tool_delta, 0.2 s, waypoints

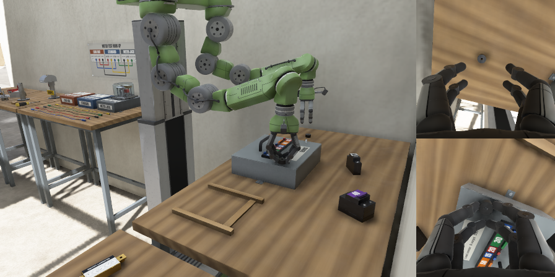R 235 394 938, 0 100 0, -97 0 23, 19, tips 19 -17 147, 18 19 147, -18 7 143, -18 -7 143. L 455 387 1393, 4 100 -2, -31 -1 -95, 71, tips 19 43 147, 18 -44 147, -18 -43 146, -18 43 147. Base. Camera 485, -1 32 95, 100 4 0

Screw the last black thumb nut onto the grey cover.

R499500500500500500485t500510496i501485495m500498499r500502499 L491489530501495499501t500500500i500500500m500499500r500500500 B500500500
